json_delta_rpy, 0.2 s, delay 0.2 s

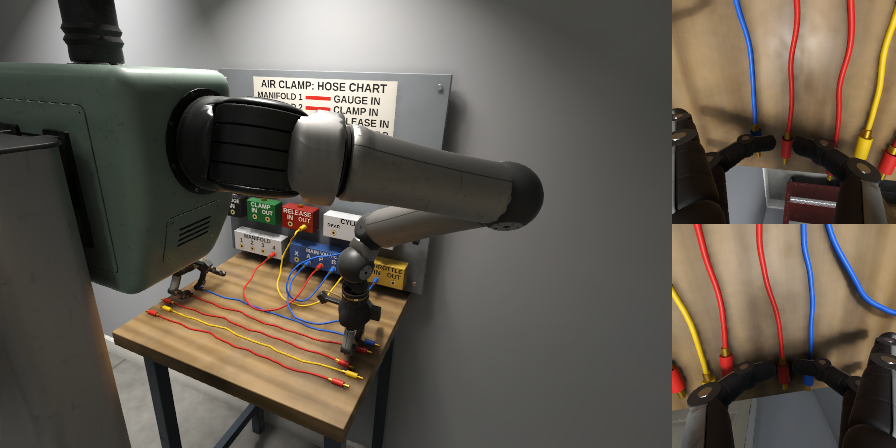R 377 -264 13, 13 0 -99, 99 2 13, 16, tips 0 -18 129, 23 100 131, 0 16 131, -23 103 129. L 379 242 14, 12 0 -99, -99 9 -12, 16, tips 0 18 129, 23 -101 131, 0 -16 131, -23 -103 129. Base. Camera -295 -495 604, 85 37 -37, 41 -91 3

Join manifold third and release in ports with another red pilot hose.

{"right": {"position": {"x": -0.5, "y": -0.1, "z": -1.8}, "rotation": {"roll": -0.1, "pitch": -0.9, "yaw": 0.0}}, "left": {"position": {"x": -0.6, "y": -0.2, "z": -3.1}, "rotation": {"roll": 0.2, "pitch": -1.0, "yaw": 0.1}}}
